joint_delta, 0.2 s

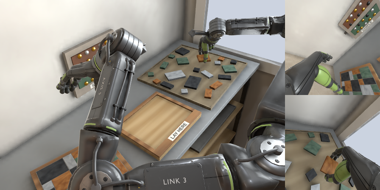R joints 81 75 -84 107 50 -84 86, 480 -457 65, 1 0 -100, 62 -79 1, 54, tips 15 11 125, 23 79 126, 6 80 126, -10 40 60, -21 40 54. L joints 95 49 -64 112 55 -104 44, 512 258 275, 14 29 -95, -99 0 -15, 96, tips 15 12 123, 21 -106 124, 4 -106 125, -13 -107 122, -28 -104 102. Torso joints 368. Base. Camera 45 570 701, 50 -60 -63, -80 -60 -5

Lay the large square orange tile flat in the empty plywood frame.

R495467512562495459530485t501514499i499492499m500493499r500501497l500501498 L500500500499500500500500 B500500500
